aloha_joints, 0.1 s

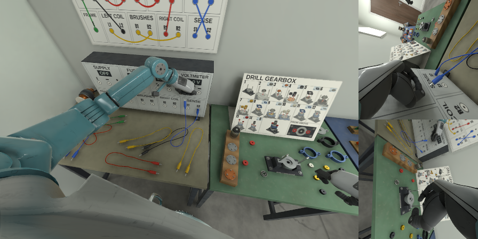R joints -8 30 25 129 52 -83 -51, 376 -371 163, 30 -26 -92, 66 75 0, 11, tips 18 28 106, 17 66 108, 6 43 74. L joints 52 31 -40 82 65 -61 -64, 607 182 185, 50 9 -86, -17 99 0, 0, tips 20 -43 103, 19 -54 104, 7 -45 63. Torso joints 407. Base. Head 21 51. Camera 109 28 619, 59 23 -77, 36 -93 0
[0.900, 0.549, -0.692, 1.424, 1.134, -1.066, -1.112, 0.00, 0.020, -0.043, 0.103, 0.019, -0.054, 0.104, 0.007, -0.045, 0.063, -0.143, 0.518, 0.435, 2.259, 0.914, -1.445, -0.897, 0.12, 0.018, 0.028, 0.106, 0.017, 0.066, 0.108, 0.006, 0.043, 0.074, 0.407, 0.000, 0.000, 0.000, 0.370, 0.882]

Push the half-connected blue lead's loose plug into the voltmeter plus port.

[0.917, 0.537, -0.691, 1.377, 1.169, -1.069, -1.175, 0.00, 0.022, -0.062, 0.090, 0.023, -0.037, 0.094, 0.007, -0.045, 0.063, -0.144, 0.518, 0.436, 2.260, 0.914, -1.445, -0.897, 0.12, 0.018, 0.028, 0.107, 0.017, 0.066, 0.107, 0.006, 0.043, 0.073, 0.407, 0.000, 0.000, 0.000, 0.370, 0.882]
